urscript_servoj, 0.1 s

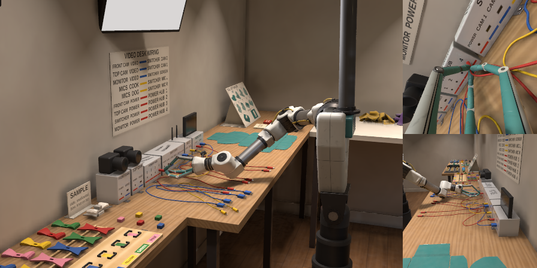R joints 75 55 -114 90 -34 -43 -50, 787 -299 43, 97 0 -24, -24 0 -97, 0, tips 0 -5 199, 5 6 194, -4 6 193. Torso joints 341. Base. Camera -145 1704 717, 35 -91 -22, -93 -36 0
servoj([1.3156, 0.9575, -1.9830, 1.5710, -0.5860, -0.7591, -0.8734])
rq_move(255)
set_thumb([0.000, -0.005, 0.199])
set_index([0.005, 0.006, 0.194])
set_middle([-0.004, 0.006, 0.193])
set_torso([0.341])
set_base([0.000, 0.000, 0.0000])

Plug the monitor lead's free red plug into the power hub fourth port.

servoj([1.3147, 0.9440, -1.9798, 1.5478, -0.5824, -0.7501, -0.8693])
rq_move(222)
set_thumb([0.000, 0.018, 0.190])
set_index([-0.018, -0.008, 0.183])
set_middle([0.015, -0.009, 0.184])
set_base([0.000, 0.000, -0.0003])
